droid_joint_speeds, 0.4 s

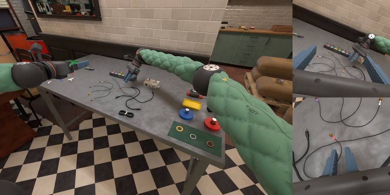R joints 92 -13 -98 39 138 -81 94, 846 387 56, -43 48 -77, 74 67 0, 18. L joints 56 110 -55 141 12 -32 -83, 599 517 252, 99 -2 -14, -1 -99 10, 110. Torso joints 570. Camera 144 32 465, 78 22 -59, 28 -96 0

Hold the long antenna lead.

[-0.08, -0.10, 0.01, -0.04, -0.06, -0.03, -0.11, 0.84, 0.00, 0.00, 0.00, 0.00, 0.00, 0.00, 0.00, 0.00, 0.000]
